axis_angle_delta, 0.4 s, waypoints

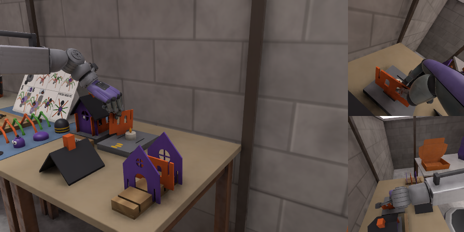R 750 -437 894, 21 -8 -97, -22 -98 3, 0, tips 17 42 122, 21 58 122, 4 55 123, -8 31 78, -18 32 71. Base. Camera -149 -780 1192, 94 14 -31, 14 -99 -1

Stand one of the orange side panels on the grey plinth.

position: 0.0 -0.1 -0.9; gripper: 0.1; thumb: 0.0 1.0 -0.4; index: 0.0 -0.6 -0.2; middle: 0.0 -0.5 -0.2; ring: 0.0 0.0 0.0; little: 0.0 0.0 0.1
